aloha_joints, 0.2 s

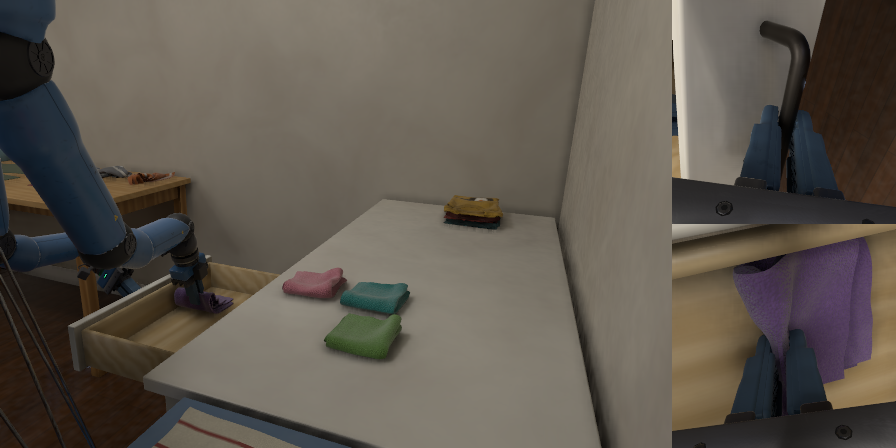R joints -43 24 61 -5 -71 107, 497 143 720, 23 11 -97, 87 43 26, 11. L joints 40 -9 87 50 -93 -17, 377 242 714, 35 -70 -62, -28 55 -79, 12. Torso joints 651. Base. Camera -40 -989 1287, 65 70 -28, 74 -68 2
[0.700, -0.151, 1.523, 0.872, -1.630, -0.304, 0.13, -0.742, 0.423, 1.065, -0.079, -1.241, 1.871, 0.12, 0.651, 0.000, 0.000, 0.000]

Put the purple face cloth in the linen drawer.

[0.705, -0.150, 1.519, 0.857, -1.635, -0.324, 0.00, -0.743, 0.434, 1.017, -0.075, -1.218, 1.874, 0.07, 0.651, 0.000, 0.000, 0.000]
